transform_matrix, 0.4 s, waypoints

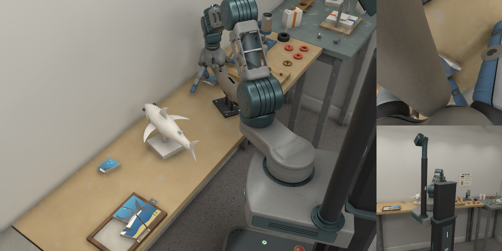R 402 -493 19, -5 -8 -100, 86 -51 0, 57, tips 0 -38 158, 124 0 138, 0 38 157, -124 0 138. Base. Camera 126 918 1058, 20 -71 -67, -97 -26 -1
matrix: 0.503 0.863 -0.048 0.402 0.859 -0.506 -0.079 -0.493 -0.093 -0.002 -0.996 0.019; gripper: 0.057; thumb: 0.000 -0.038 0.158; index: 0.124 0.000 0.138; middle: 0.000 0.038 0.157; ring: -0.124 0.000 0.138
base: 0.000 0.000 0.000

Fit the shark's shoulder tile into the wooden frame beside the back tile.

gripper: 0.023; thumb: 0.000 -0.025 0.156; middle: 0.000 0.025 0.156; ring: -0.123 0.000 0.139
